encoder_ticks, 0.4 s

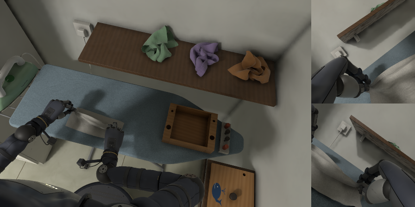R joints 33 33 -101 109 -50 -79 108, 419 -49 927, 60 13 -79, 79 8 61, 0, tips 15 45 121, 24 57 125, 6 56 124, -10 43 56, -22 42 51. L joints -18 21 -13 109 16 -14 2, 471 167 934, 54 -22 -81, -78 22 -58, 0, tips 14 -40 125, 24 -49 125, 5 -49 125, -10 -43 56, -22 -42 51. Torso joints 868. Base. Camera 120 -253 1833, 47 5 -88, 22 -97 7
2419,2425,899,3291,1481,1155,3275,0,15,45,121,24,57,125,6,56,124,-10,43,56,-22,42,51,1846,2288,1901,3292,2234,1889,2074,0,14,-40,125,24,-49,125,5,-49,125,-10,-43,56,-22,-42,51,868,0,0,2048

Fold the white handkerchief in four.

2403,2415,889,3263,1460,1152,3294,0,18,64,112,21,44,120,5,44,118,-10,44,56,-21,42,51,1861,2287,1885,3238,2237,1937,2069,0,19,-73,110,19,-35,118,5,-35,117,-10,-43,56,-21,-41,52,868,0,0,2048
